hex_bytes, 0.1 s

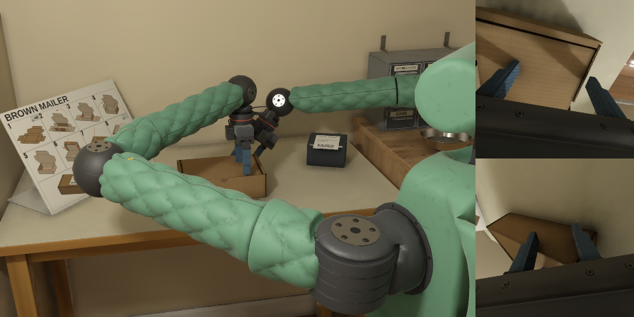R -1 646 1549, -58 78 -25, 77 62 15, 50. L 2 610 1427, 1 100 -7, 18 -7 -98, 100. Camera 698, -1 38 92, 100 2 0

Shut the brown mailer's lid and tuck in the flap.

8377E17037588C27B38B97AC7E673280E83174B210
